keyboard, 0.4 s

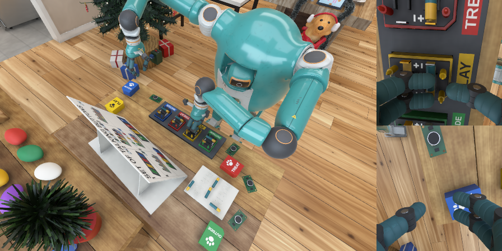R -217 579 733, 0 100 0, -71 0 -71, 32, tips 0 -25 145, 12 24 147, -12 25 147. L 61 678 471, -6 100 -5, 60 7 79, 11, tips 0 16 130, 12 -12 128, -12 -12 128. Base. Camera 711, 3 82 58, 100 -4 0

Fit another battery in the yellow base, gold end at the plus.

L> f8 s1 z5 index 0 -4 2 middle 0 -2 2
